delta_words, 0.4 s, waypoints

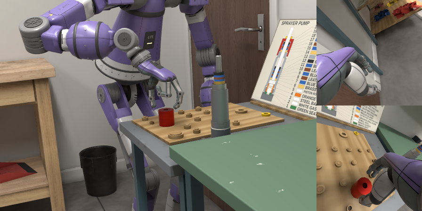R 2 274 1223, 0 100 0, 92 0 -38, 59, tips 15 10 124, 24 84 125, 6 83 125, -10 40 66. L 271 687 1701, 0 100 0, -61 0 79, 34, tips 15 -22 124, 21 -72 125, 4 -71 126, -12 -72 122. Base. Camera 1121, -2 22 97, 100 7 0

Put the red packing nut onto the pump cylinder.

R down 24 open 1t500500500i500500500m500500500r500500500 L open 1t500500500i500501500m500500500r500500500 B500500500
